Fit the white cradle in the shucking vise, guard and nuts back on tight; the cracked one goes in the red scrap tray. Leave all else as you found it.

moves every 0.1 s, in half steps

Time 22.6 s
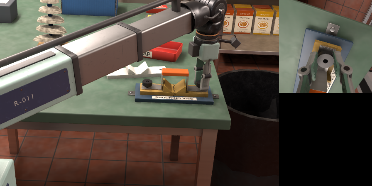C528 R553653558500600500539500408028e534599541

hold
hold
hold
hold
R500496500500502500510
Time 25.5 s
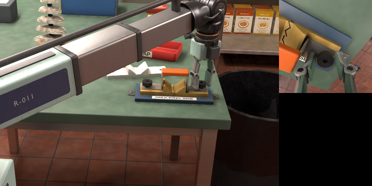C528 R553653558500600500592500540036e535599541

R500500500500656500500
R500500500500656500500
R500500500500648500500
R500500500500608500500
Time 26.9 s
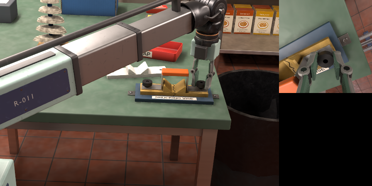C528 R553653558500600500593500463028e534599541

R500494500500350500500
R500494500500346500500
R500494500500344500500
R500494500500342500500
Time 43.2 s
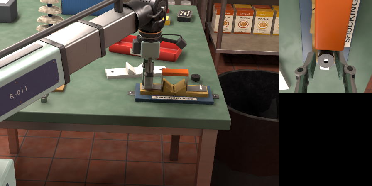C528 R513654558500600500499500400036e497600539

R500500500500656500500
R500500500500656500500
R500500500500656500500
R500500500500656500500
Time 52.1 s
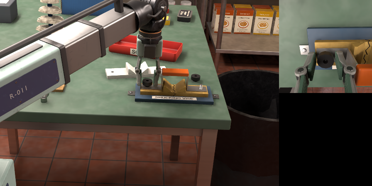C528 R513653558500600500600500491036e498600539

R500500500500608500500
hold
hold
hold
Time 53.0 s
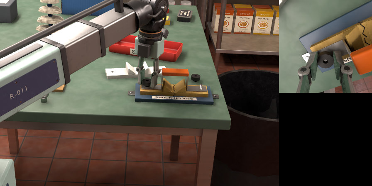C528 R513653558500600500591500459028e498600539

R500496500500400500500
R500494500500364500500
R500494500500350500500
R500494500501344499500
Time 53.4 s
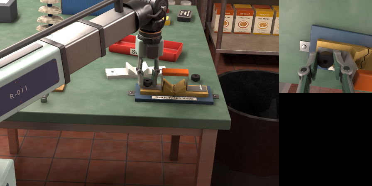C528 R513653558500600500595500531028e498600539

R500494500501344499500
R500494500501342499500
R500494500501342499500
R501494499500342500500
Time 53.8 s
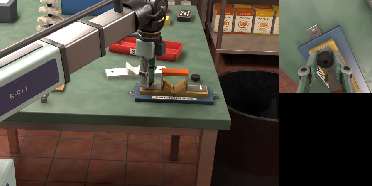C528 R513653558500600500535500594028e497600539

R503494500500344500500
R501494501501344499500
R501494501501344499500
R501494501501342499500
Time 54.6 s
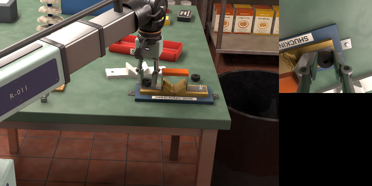C528 R513653558500600500401500514028e497600539

R500494503501344501500
R500494503500342500500
R500494503500342500500
R500494503500342500500
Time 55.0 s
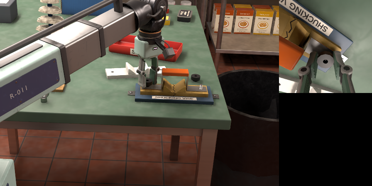C528 R513653558500600500427500432028e497600539

R500494503500344500500
R500494503500344500500
R499494501500344500500
R499494501500342500500
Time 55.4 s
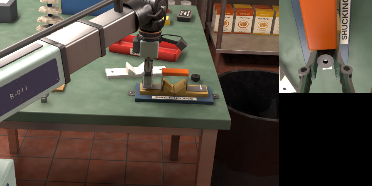C528 R513653558500600500507500400028e497599539

R499494501500350500500
R499494501500392500500
hold
R499494501500478500500
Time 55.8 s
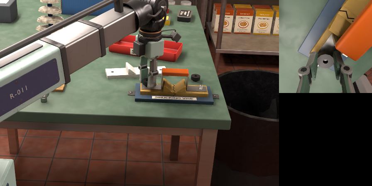C528 R513653558500600500560500420028e497599539

hold
hold
hold
R500496500500504500510
R500498500500514500508
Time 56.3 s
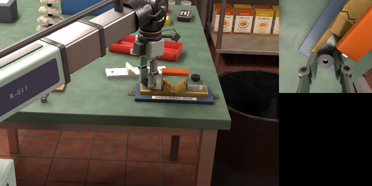C528 R513653558500600500561500421028e497599539

R499498501500556500500
R499500501500602500500
R499500499500636500500
R499502499500650500500
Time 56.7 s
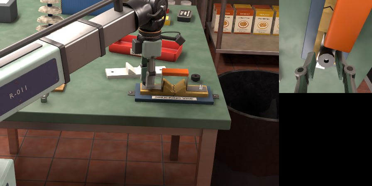C528 R513653558500600500520500402036e497599539

R499500499500654500500
R500500500500656500500
R500500500500658500500
R500500500500658500500
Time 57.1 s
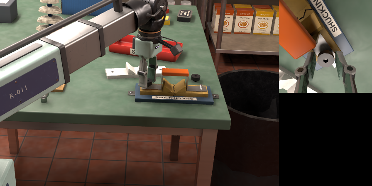C528 R513653558501600500437500422036e497599539

R500500500501656501500
R500500500501656501500
R500500500501656501500
R500500500500656500500
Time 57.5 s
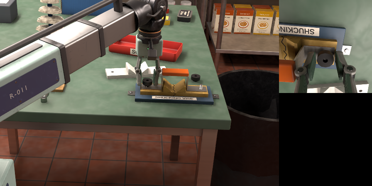C528 R513653558500600500400500500036e497599539

R500500500499656501500
R500500500499658501500
R500500500500658500500
R500500500500658500500
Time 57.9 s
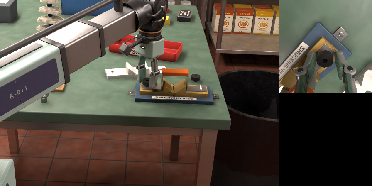C528 R513653558500600500437500578036e497599539

R500500500500656500500
R500500500500656500500
R500500500500656500500
R500500500500656500500
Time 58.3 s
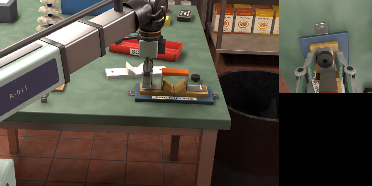C528 R513653558500600500521500598036e497599539

R500500500500656500500
R500500500500656500500
R500500500500658500500
R500500500500658500500
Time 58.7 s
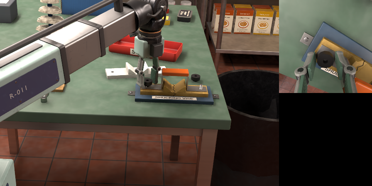C528 R513653558500600500589500545036e497599539

R500500500500658500500
R500500500500648500500
R500500500500606500500
R500500500500558500500
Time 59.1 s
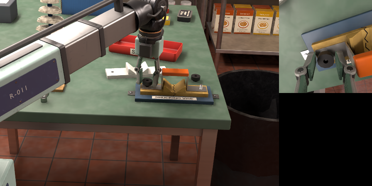C528 R513653558500600500594500465036e498599539

hold
hold
hold
hold
R500500500500498500464
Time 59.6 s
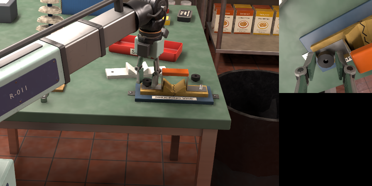C528 R513653558500600500590500456036e498600539

R500500500500488500500
R500498500500446500500
R500496500501400499500
R500494500500364500500
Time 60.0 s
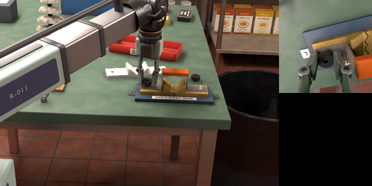C528 R513653558500600500599500488028e497599539

R500494500500350500500
R500494500500344500500
R500494500500342500500
R500494500500342500500
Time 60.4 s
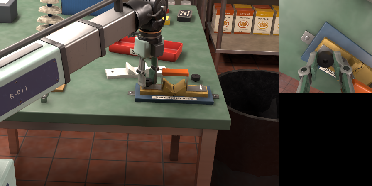C528 R513653558500600500572500569027e497599539

R500494500500344500500
R500494500500344500500
R501494501500344500500
R501494501500342500500
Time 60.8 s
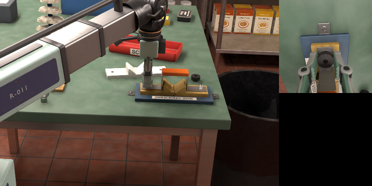C528 R513653558500600500492500600027e497599539

R501494501500342500500
R501494501500342500500
R501494501500344500500
R501494501500344500500
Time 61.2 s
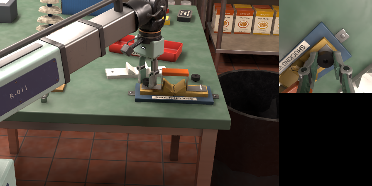C528 R513653558500600500417500556027e497599539

R501494501500344500500
R501494501500342500500
R501494501500342500500
R500494503500342500500
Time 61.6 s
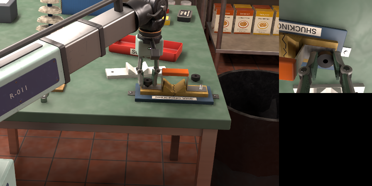C528 R513653558500600500405500470027e497599539

R500494503500344500500
R500494503500344500500
R500494503501344501500
R500494503501342501500
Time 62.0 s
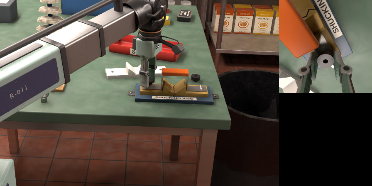C528 R513653558500600500463500407027e497599539

R499494501500342500500
R499494501500342500500
R499494501500352500500
R500494500500394500500
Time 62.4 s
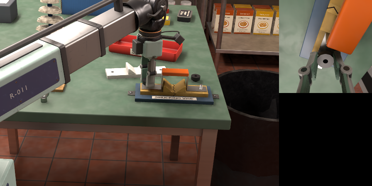C528 R513653558500600500547500412027e497599539

R500494500500440500500
hold
hold
hold
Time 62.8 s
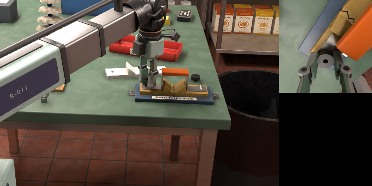C528 R513653558500600500561500421027e497599539

hold
R500496500500504500510
R500498500500514500508
R500498500500556500500
R500502500500600500500
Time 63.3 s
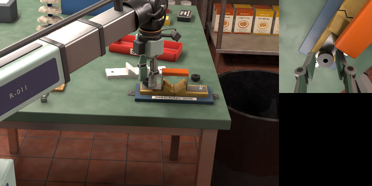C528 R513652558500600500554500416035e497599539

R500504500500634500500
R500502500500650500500
R500500500500654500500
R500500500500656500500
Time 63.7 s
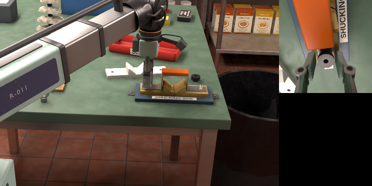C528 R513653558500600500477500403035e497599539

R500500500500656500500
R500500500500656500500
R500500500500656500500
R500500500501656501500
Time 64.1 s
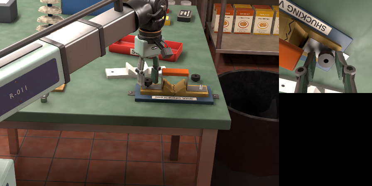C528 R513653558500600500410500456035e497599539

R500500500501656501500
R500500500500648500500
R500500500500606500500
R500500500500558500500
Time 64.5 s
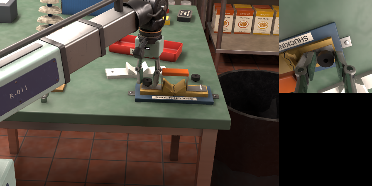C528 R513653558500600500407500536035e497599539

R500500500500522500500
hold
hold
hold
R499500499500496500465
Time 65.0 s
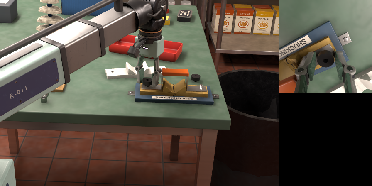C528 R513653558500600500411500545035e497599539

R499500499500486500500
R500498500500446500500
R499494501500400500500
R500494500500364500500
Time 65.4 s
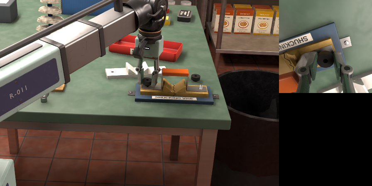C528 R513653558500600500402500522029e497599539

R500494500500350500500
R500494500500346500500
R500494500500344500500
R500494500500344500500
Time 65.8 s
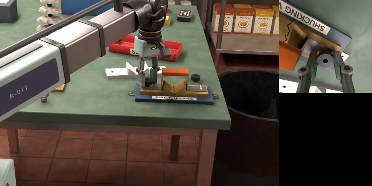C528 R513653558500600500420500440029e497599539

R500494500500344500500
R500494500500344500500
R500494500500344500500
R500494500500344500500
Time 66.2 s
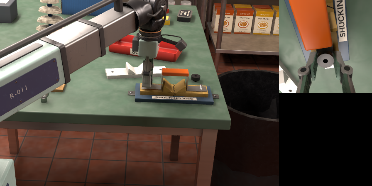C528 R513653558500600500496500400029e497599539

R500494500500352500500
R500498500500394500500
R500502500500440500500
hold
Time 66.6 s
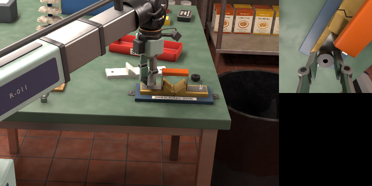C528 R513652558500600500559500419029e497598539

hold
hold
hold
R500480500
